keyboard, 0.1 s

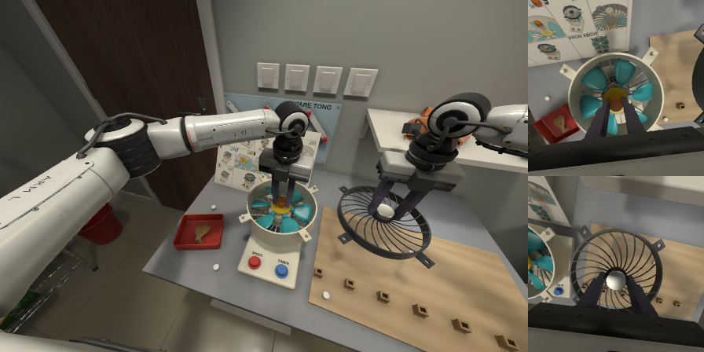R 315 379 277, 0 100 0, 96 0 -29, 51. L 54 419 346, 0 100 0, 94 0 -35, 29. Base. Head 10 42. Camera 587, 0 67 74, 100 0 0

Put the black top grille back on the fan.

R> x10 L> e6 z11
